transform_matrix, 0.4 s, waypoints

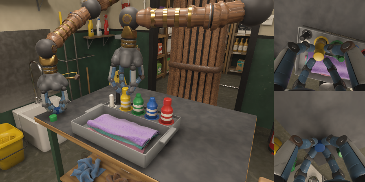R 783 -362 20, 0 0 -100, 97 23 0, 22, tips 0 -20 179, 21 0 178, 0 22 178, -21 0 178. L 634 -63 140, 0 -9 -100, -85 53 -5, 40, tips 0 30 179, 30 0 179, 0 -30 178, -30 0 179. Base. Camera 1231 398 428, -77 -52 -37, -56 83 0
right matrix: -0.225 0.974 -0.004 0.783 0.974 0.225 0.003 -0.362 0.004 -0.004 -1.000 0.020; gripper: 0.022; thumb: 0.000 -0.020 0.179; index: 0.021 0.000 0.178; middle: 0.000 0.022 0.178; ring: -0.021 0.000 0.178
left matrix: -0.528 -0.849 0.001 0.634 -0.845 0.526 -0.093 -0.063 0.078 -0.050 -0.996 0.140; gripper: 0.040; thumb: 0.000 0.030 0.179; index: 0.030 0.000 0.179; middle: 0.000 -0.030 0.178; ring: -0.030 0.000 0.179
base: 0.000 0.000 0.000

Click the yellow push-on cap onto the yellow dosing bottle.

right matrix: -0.225 0.974 -0.004 0.781 0.974 0.225 0.002 -0.358 0.003 -0.004 -1.000 0.072; gripper: 0.007; thumb: 0.003 0.001 0.166; index: -0.013 -0.003 0.154; middle: -0.001 -0.009 0.159; ring: 0.009 0.003 0.158
left matrix: -0.528 -0.849 0.001 0.633 -0.845 0.526 -0.093 -0.057 0.078 -0.050 -0.996 0.181; middle: 0.000 -0.029 0.178
